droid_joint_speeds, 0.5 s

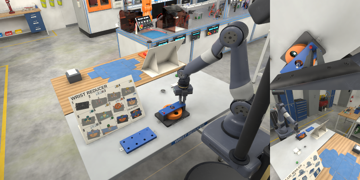R joints -19 25 109 0 46 45, 387 112 84, 0 -1 -100, -43 -90 1, 14. Torso joints 526. Base. Camera -297 797 834, 74 -37 -56, -49 -87 -8

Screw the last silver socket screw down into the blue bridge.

[0.03, 0.00, 0.01, -0.01, -0.01, -2.01, 0.88, 0.000, 0.000, 0.000, 0.000]
